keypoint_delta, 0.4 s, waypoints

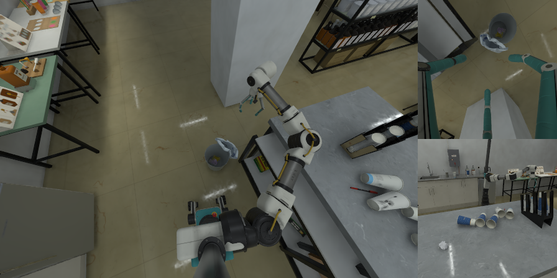R 267 742 593, 0 100 2, -68 -2 73, 100, tips 0 -56 199, 49 29 199, -49 28 199. Base. Head -9 63. Camera 1764, 0 89 45, 100 0 0

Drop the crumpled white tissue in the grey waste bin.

R516463508498497497506502493i500500500m500500500 B500500500 E500499
